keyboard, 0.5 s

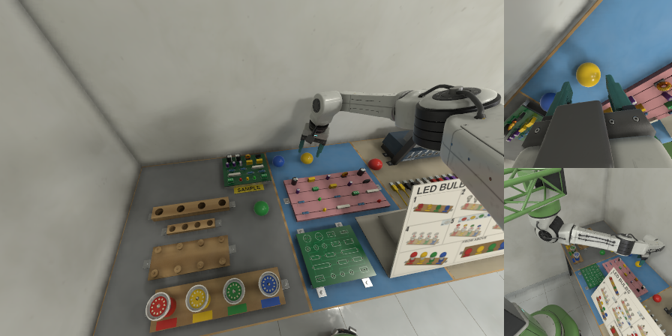R 248 554 556, 0 100 0, 94 0 -35, 65. Base. Camera 616, 0 77 64, 100 0 0

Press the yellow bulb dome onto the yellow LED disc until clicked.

> d1 f38
